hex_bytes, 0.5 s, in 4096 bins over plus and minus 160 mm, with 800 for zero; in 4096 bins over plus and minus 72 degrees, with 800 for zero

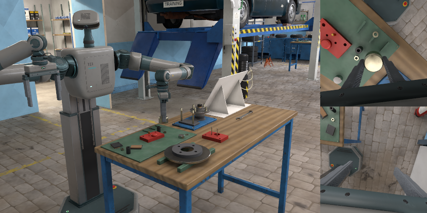R -532 324 1332, 0 100 0, -67 0 -75, 128. L 4 552 1734, 0 100 0, -11 0 99, 56. Base. Camera 621, -1 27 96, 100 3 0

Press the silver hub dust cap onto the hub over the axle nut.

7FF7FC7FE800800800000364A894978017FC801A03800800800
